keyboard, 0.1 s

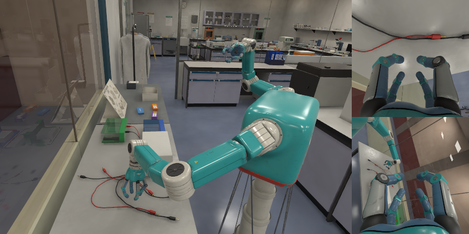R 285 162 1177, -66 21 -72, -74 -32 59, 39, tips 0 -27 123, 26 0 123, 0 26 123, -26 0 123. L -150 703 726, -7 97 -23, 89 17 43, 40, tips 0 27 123, 26 0 123, 0 -27 123, -27 0 123. Base. Camera 813, 2 41 91, 100 -5 0

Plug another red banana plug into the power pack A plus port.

L> d5 f1 w13 q7
